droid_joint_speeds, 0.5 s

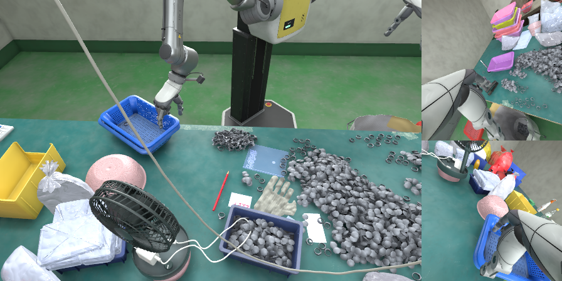R joints 27 137 -88 106 -106 27 -84, 175 -771 878, 0 0 -100, 5 -100 0, 55, tips 11 2 134, 17 101 135, 7 47 80, -11 44 71. L joints 107 30 -65 79 -107 93 -110, 621 -90 1121, 0 0 -100, -100 0 0, 104, tips 9 10 133, 25 -112 135, 6 -113 135, -11 -113 131. Torso joints 622. Camera 857 -1126 1559, -53 42 -73, 65 76 -3

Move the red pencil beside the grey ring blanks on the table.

[0.06, -0.58, 0.60, -0.62, 0.19, 1.01, 0.19, 0.74, 0.007, 0.033, -0.022, -0.001, -0.034, -0.024, 0.000, 0.000, 0.000, 0.000, 0.000, 0.000, 0.00, 0.01, 0.00, 0.01, 0.00, 0.00, 0.00, 0.00, 0.000, 0.000, 0.000, 0.000, 0.000, 0.000, 0.000, 0.000, 0.000, 0.000, 0.000, 0.000, 0.000]
